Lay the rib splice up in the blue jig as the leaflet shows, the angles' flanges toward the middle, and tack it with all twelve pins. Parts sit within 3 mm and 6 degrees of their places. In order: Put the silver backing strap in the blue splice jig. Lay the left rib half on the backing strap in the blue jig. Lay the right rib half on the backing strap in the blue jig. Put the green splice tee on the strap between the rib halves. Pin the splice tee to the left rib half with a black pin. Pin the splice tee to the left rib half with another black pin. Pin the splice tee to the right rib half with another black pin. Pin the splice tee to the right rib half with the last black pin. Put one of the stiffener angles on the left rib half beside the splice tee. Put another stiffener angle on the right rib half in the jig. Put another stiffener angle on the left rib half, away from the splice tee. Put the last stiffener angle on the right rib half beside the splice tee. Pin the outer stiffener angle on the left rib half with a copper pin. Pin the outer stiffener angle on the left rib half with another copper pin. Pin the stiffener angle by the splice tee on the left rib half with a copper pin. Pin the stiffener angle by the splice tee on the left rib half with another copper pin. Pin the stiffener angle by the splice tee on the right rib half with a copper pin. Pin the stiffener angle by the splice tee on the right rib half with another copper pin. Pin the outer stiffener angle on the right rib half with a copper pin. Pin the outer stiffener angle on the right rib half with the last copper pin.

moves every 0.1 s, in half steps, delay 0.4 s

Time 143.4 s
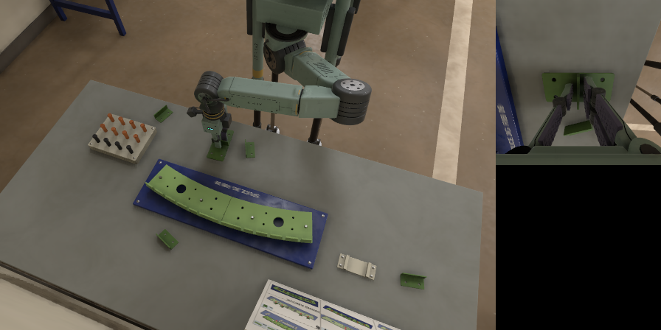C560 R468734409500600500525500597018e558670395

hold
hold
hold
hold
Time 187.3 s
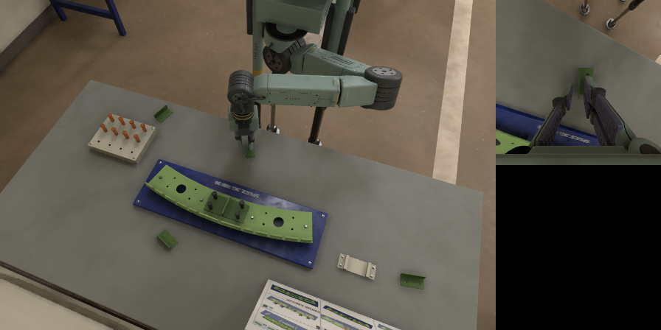C560 R490728403500600500600500507018e580673409

hold
R500512500
R502524500502502502500
R502530502
R500524500
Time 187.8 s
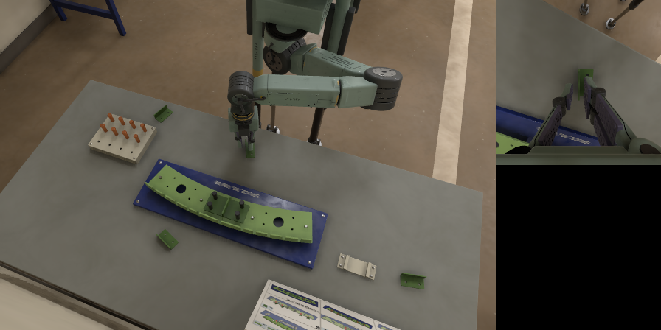C560 R490728403500600500600500507018e580673408

R500514500
hold
hold
R500500500500500500482
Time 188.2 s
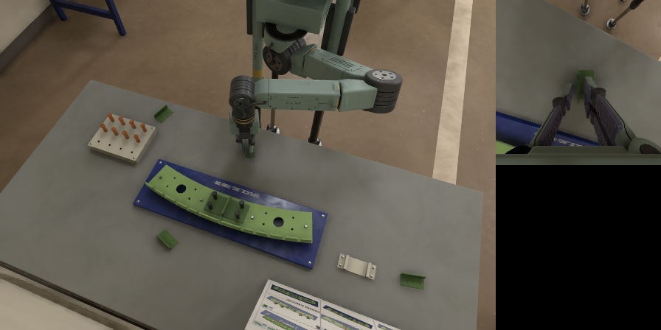C560 R490733403500600501600500507018e581676408

hold
hold
hold
hold
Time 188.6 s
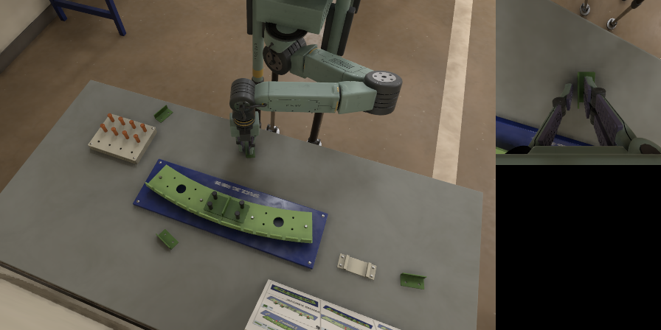C560 R490734404499600501600500507018e581676408

hold
hold
hold
hold
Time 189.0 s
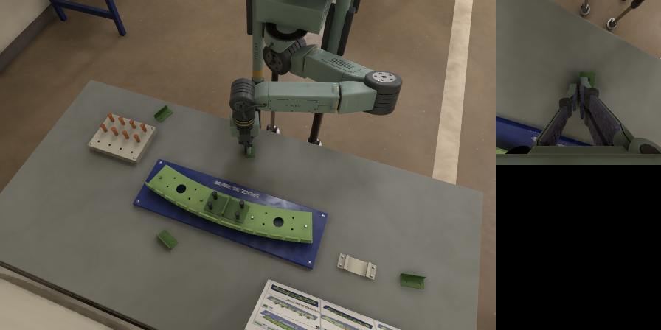C560 R490734404499600501600500507002e581676408

hold
R502482490
R503466476
R508460446500504500500
R511466420500510500500
R513472404498514500500
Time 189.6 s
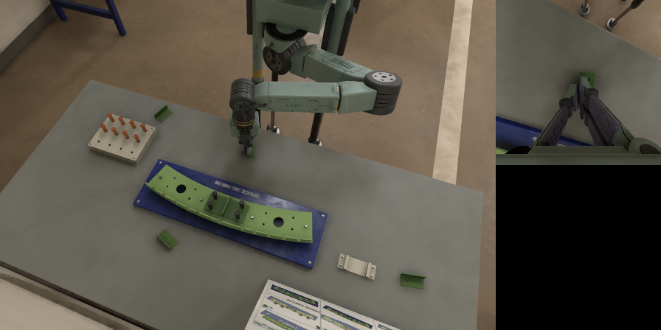C560 R490734403500600501600500507002e581676408

R515480399498516498500
R515486399498516498500
R515490399498514500500
R515492399498514500500
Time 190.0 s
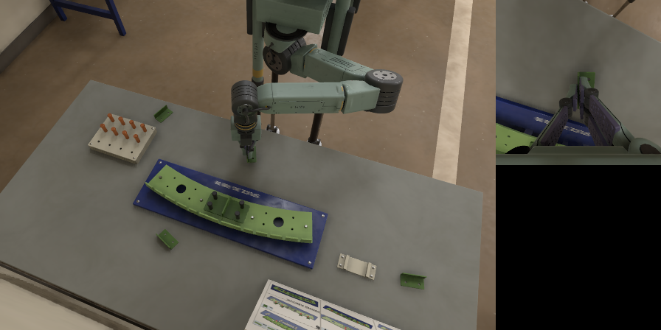C560 R492726390499600501600501502002e580676408

R515490397498516500500
R515492397496514498500
R515492399496514498500
R511496418498510500500
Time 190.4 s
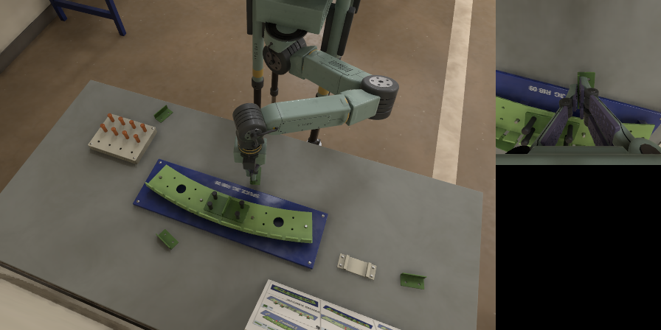C560 R496723369499600501600501491002e577679404

R508500438498506500500
R505504466
R500508488
hold
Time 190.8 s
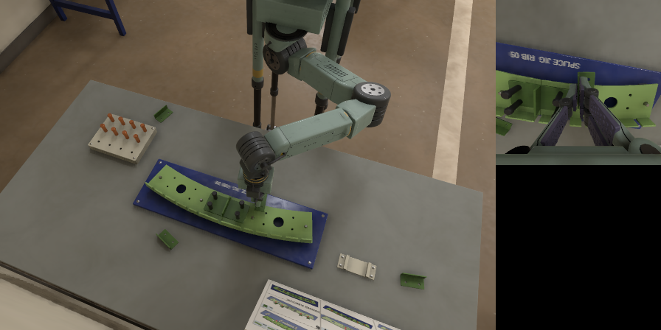C560 R500721348500600501598500480002e570680399

hold
R500502500
hold
hold
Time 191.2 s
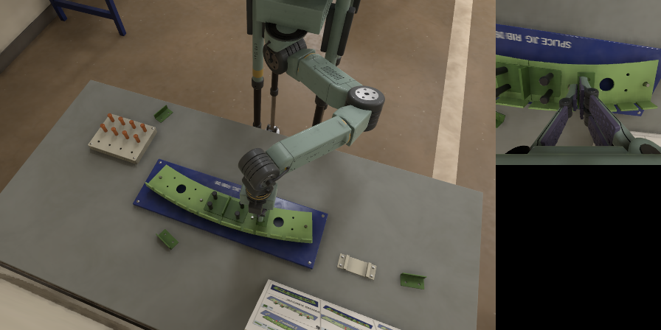C560 R501722342500600501598500479002e569680398

hold
R500508500
R502516502
R502518502
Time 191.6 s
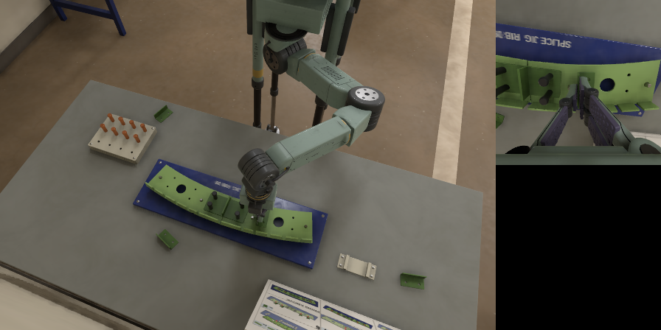C560 R501723342500600500598500479002e569680398

R500514500
hold
R500502500
R500502500498500500500
hold
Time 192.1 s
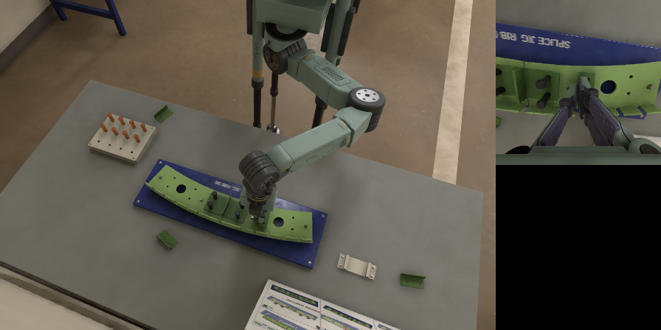C560 R501726342500600500598500479002e570682398

hold
R500500500500500500510
R500498500500500500512
hold
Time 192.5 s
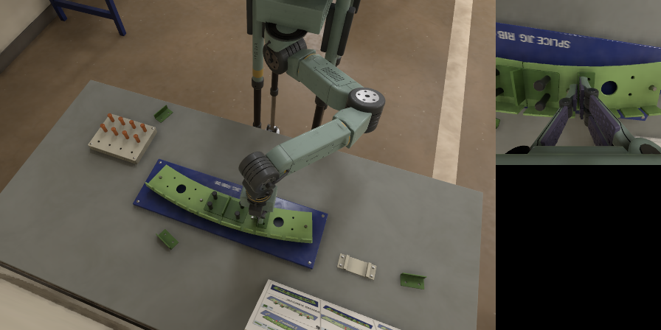C560 R501726342500600500598500479002e570682398

hold
hold
hold
hold
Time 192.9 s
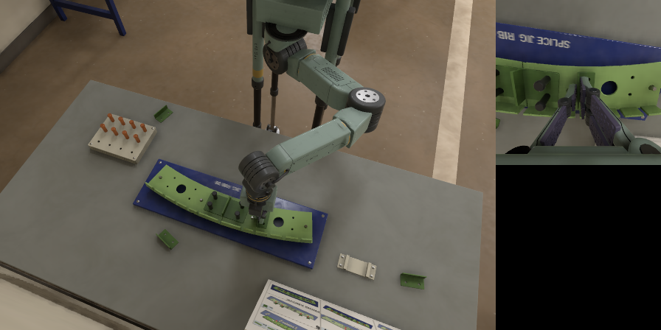C560 R501726342500600500598500479012e570682398

R500484500
R500466500
R500460500
R500466500
R500480500
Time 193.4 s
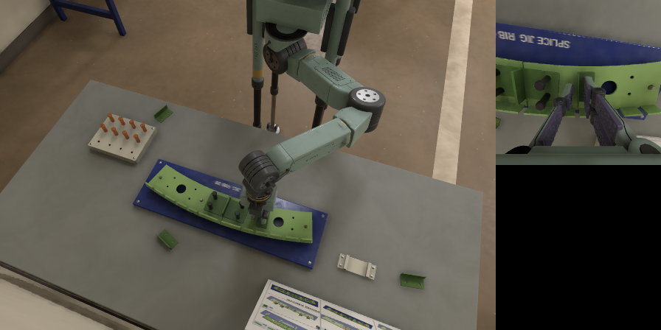C560 R501726342500600500598500479018e570682398

hold
hold
hold
B503501500
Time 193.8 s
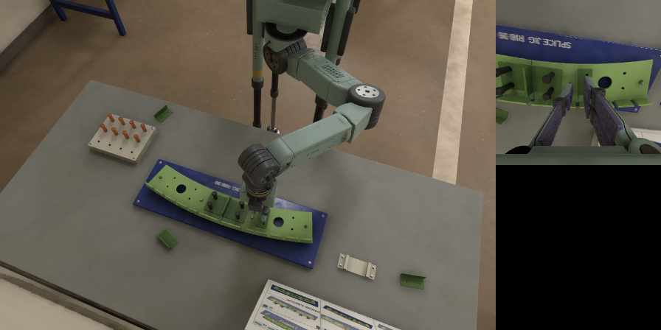C560 R501718342500600500598500479018e568678398

B514506500
B530514500
B542520500
B547522500
B542519500
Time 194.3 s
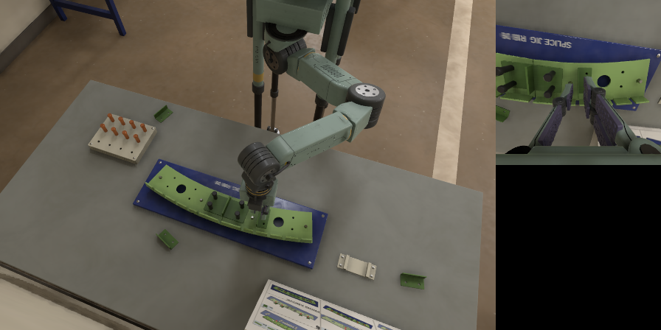C560 R501717340500600499598500479018e569678396

B532515500
B518508500
hold
hold
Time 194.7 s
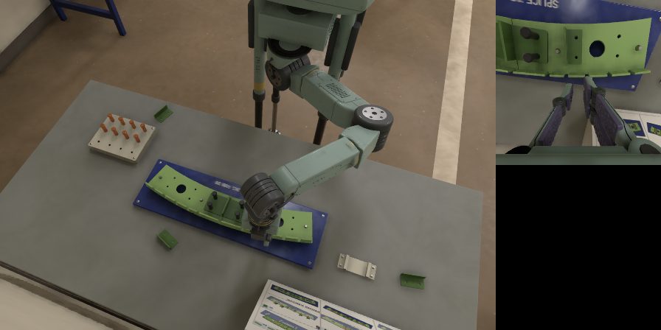C560 R503718320500600500598500479018e570678376

hold
hold
hold
hold
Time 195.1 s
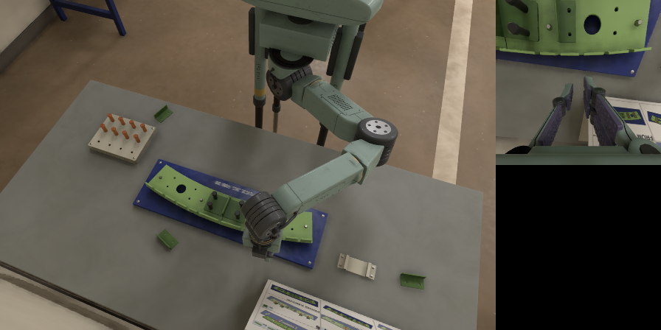C560 R503717315500600500598500479018e571678371

hold
hold
R476502505500496500500
R450506510500490500500
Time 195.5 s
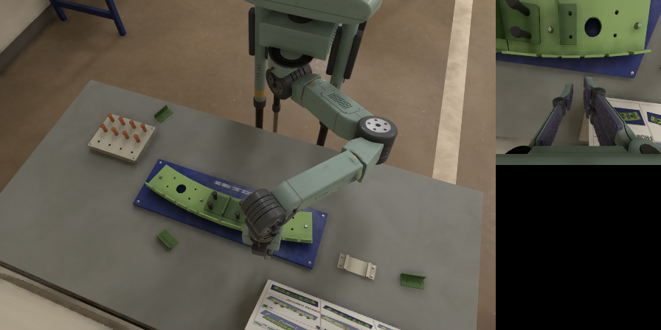C560 R503717315500600500598500479018e571678371

R420510513500476500500
R404512515500458500500
R395512517500450500500
R391514518500446500500
R391514518500446500500
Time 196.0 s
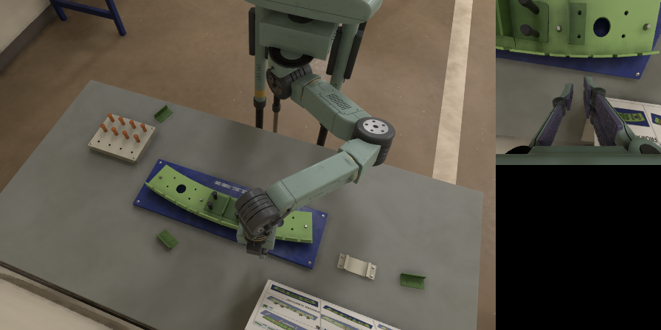C560 R496718316500600500599500484018e565677368

R391514520500444502500
R391512520498444502500
R393512518498446502500
R393514518500448502500
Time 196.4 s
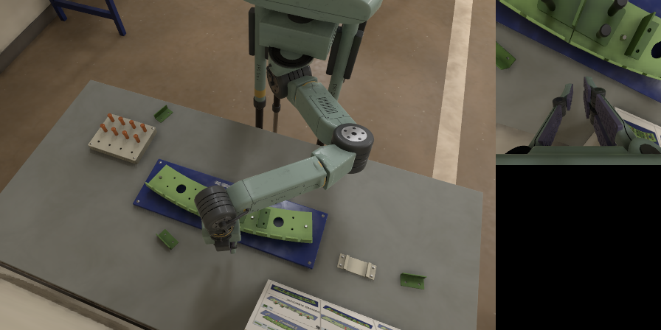C560 R474721319501600500598499521018e549675362

R397516517500450500500
R414516515498464500500
R436514512498482502500
R466512505500492502500
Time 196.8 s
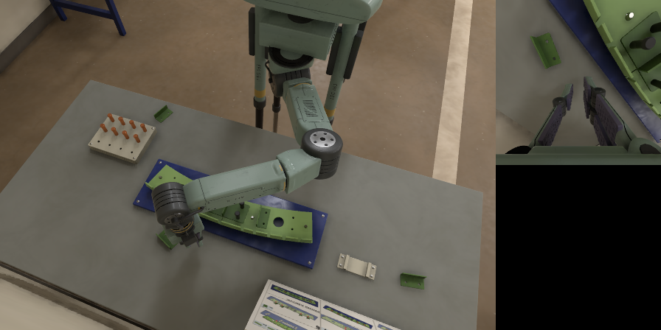C560 R450724323500600500582500558018e529675359

R488510500
R500506498
hold
R500502500
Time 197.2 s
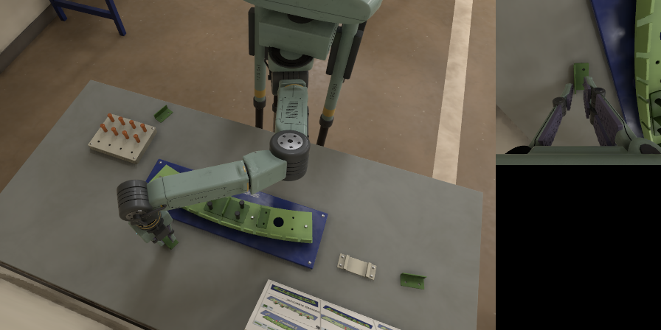C560 R434727325500600500567500574018e516676359

hold
R500500500
hold
hold
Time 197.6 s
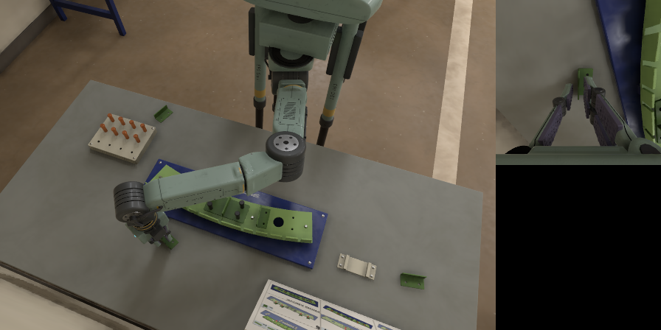C560 R433728325500600500566500575018e516676359

hold
R500512500
R500526500498502500500
R500530500
R500526502
R502516500
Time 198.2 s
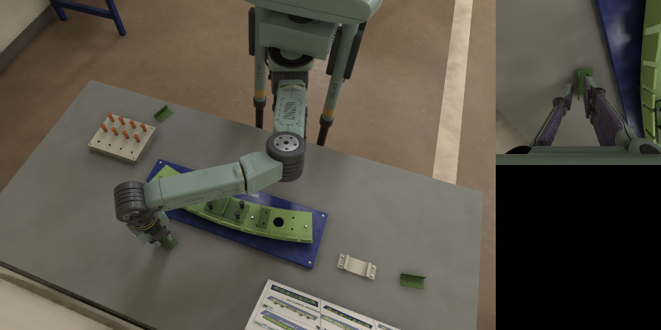C560 R433728325500600500566500575018e517677358

hold
R500500500
R500500500500500500482
hold
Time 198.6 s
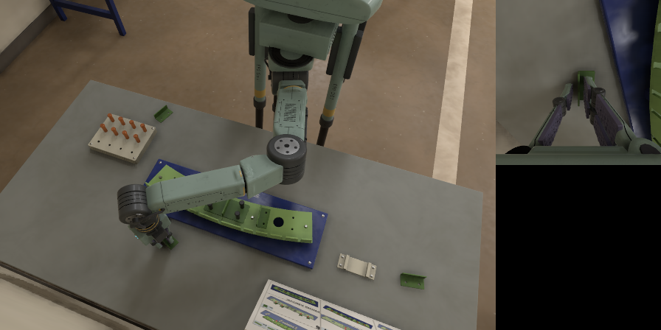C560 R433734325500600499567500574018e517679358

R500500500
hold
hold
hold
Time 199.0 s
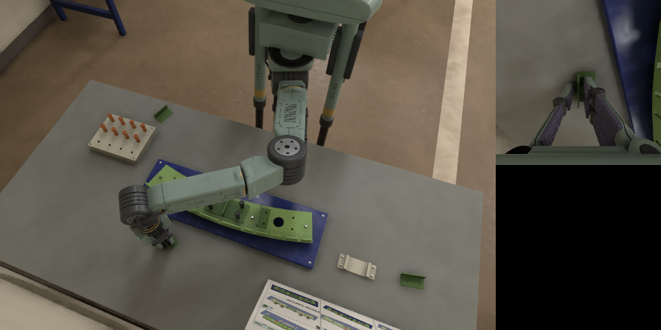C560 R433735325500600499567500574012e517679358

hold
hold
R500478500
R500456504500498500500
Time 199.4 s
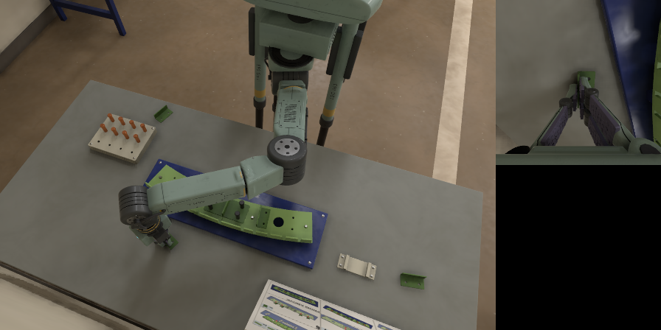C560 R433735325500600499567500574002e517679358

R501438516500484500500
R503436528502466500500
R505446536502450500500
R507464542500438500500
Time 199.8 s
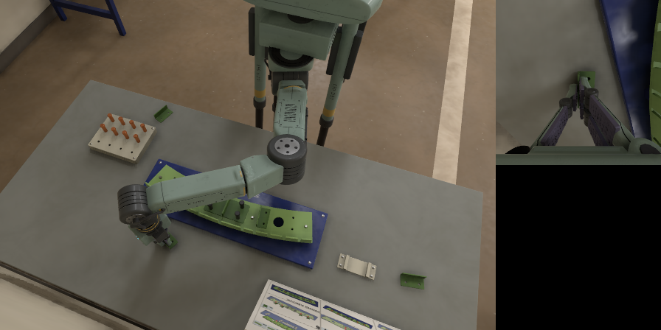C560 R433730325500600499567501575002e517677358

R506476548500434500500
R506482554502432500500
R508490556502432500500e518484505
R508496556502432500500e518498499
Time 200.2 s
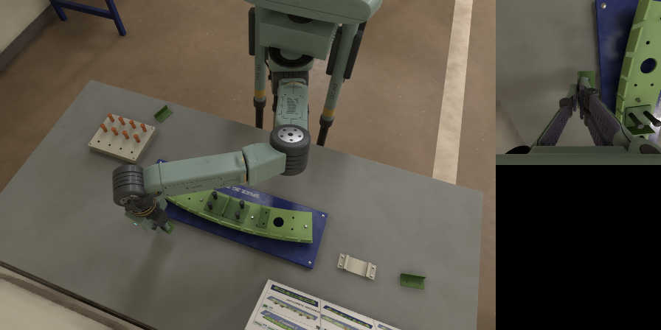C560 R434719333500600499538501593002e519669361

R508498554502432500500e516494501
R508500554502432500500e512500500
R508502556500432500500e512506498
R508504554500432500500e510500500
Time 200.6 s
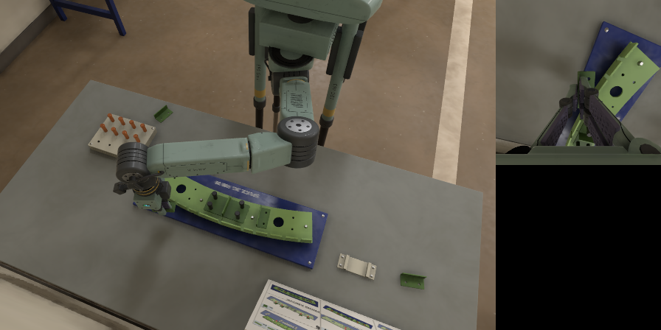C560 R435716344500600500489500599002e524666362

R508506554502430500500e508506498
R506510554502434500500e506508498
R506520548502452500500
R505526538500470500500
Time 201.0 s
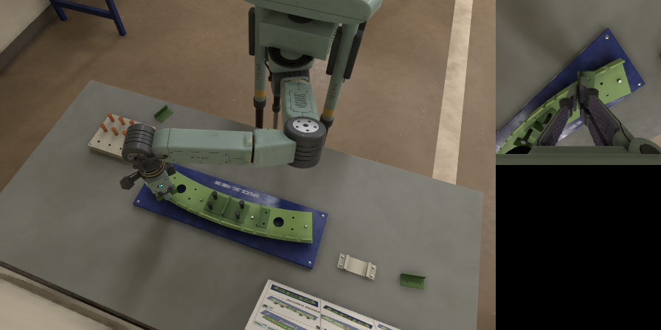C560 R437717356500600499442501581002e527665362

R505522522500486500500
R500514508502494500500
R500506500
hold
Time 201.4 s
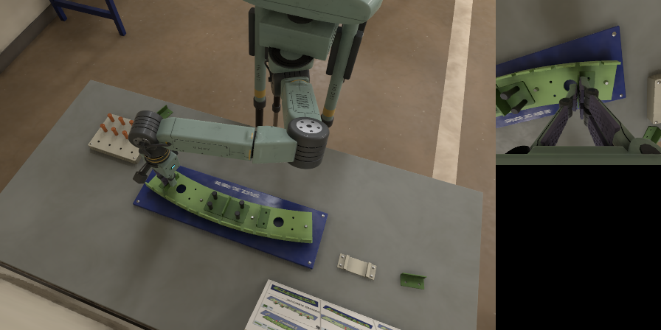C560 R438720366500600499417500555002e528666362

R500500500
hold
hold
R500508498
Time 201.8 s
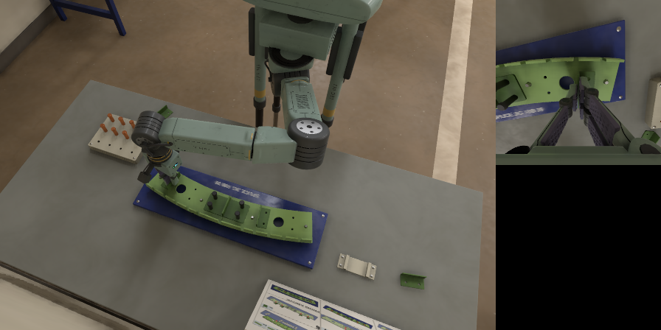C560 R438722367500600500415500553002e528667362

R500516496500502498500
R500520496
R498516498498500500500
hold
hold
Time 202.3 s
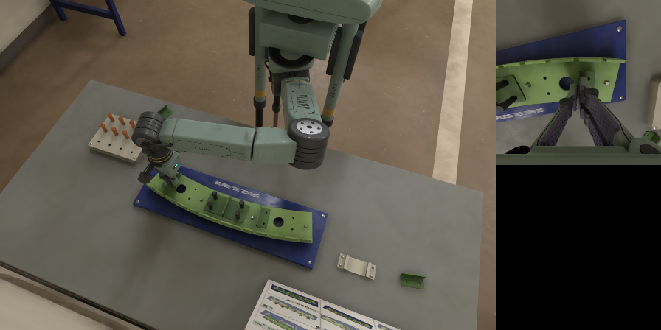C560 R438724367500600500415500553002e528667362

R500502500500500500510
R500500500500500500507
hold
hold
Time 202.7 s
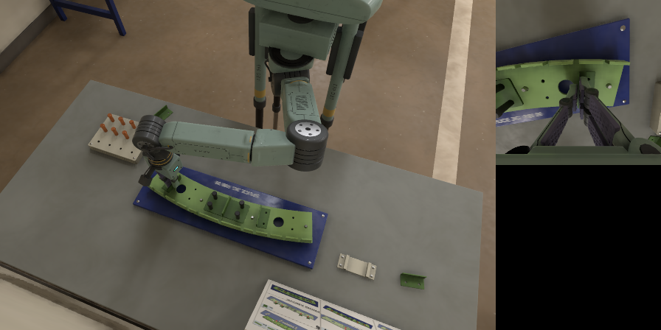C560 R438726367500600500415500553002e528668361

R500500500500500500505
hold
hold
hold
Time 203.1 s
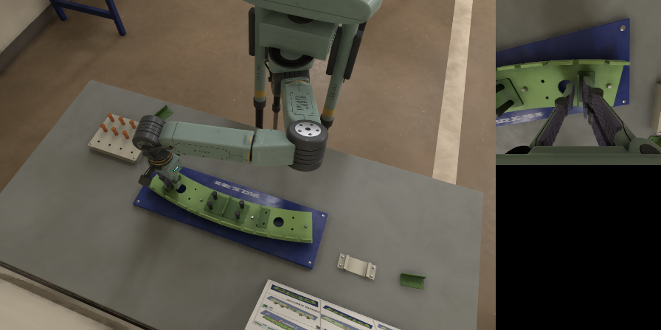C560 R438726367500600500415500553013e528668361

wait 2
R500476500
R500456506
R491450532e484492503
R482460565500502500500e468508497
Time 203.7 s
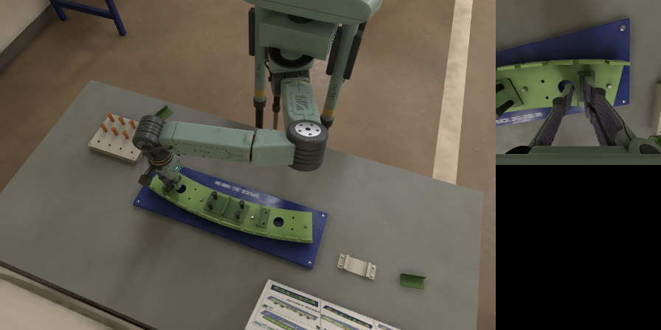C560 R438726367500600500415500553018e528668361

R475480587500504500500e456504499
R471494599500504500500
R471498603500504500500
R469500605502506500500e434502508
